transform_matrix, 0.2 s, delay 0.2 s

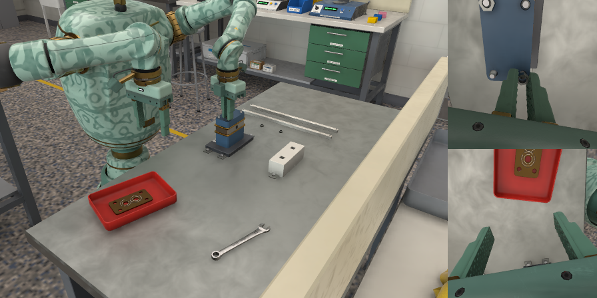R 450 -244 211, 0 0 -100, -100 -4 0, 74. L 467 58 132, 0 0 -100, 98 -20 0, 12. Base. Camera 1073 -790 629, -51 69 -51, 81 59 0
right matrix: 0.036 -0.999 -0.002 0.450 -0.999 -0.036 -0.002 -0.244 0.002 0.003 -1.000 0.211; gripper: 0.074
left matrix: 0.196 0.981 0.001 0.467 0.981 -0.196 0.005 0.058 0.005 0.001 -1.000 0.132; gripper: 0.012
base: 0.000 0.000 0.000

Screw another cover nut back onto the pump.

right matrix: 0.036 -0.999 -0.002 0.450 -0.999 -0.036 -0.002 -0.243 0.002 0.002 -1.000 0.211
left matrix: 0.657 0.754 0.000 0.467 0.754 -0.657 0.003 0.058 0.002 -0.003 -1.000 0.128; gripper: 0.000
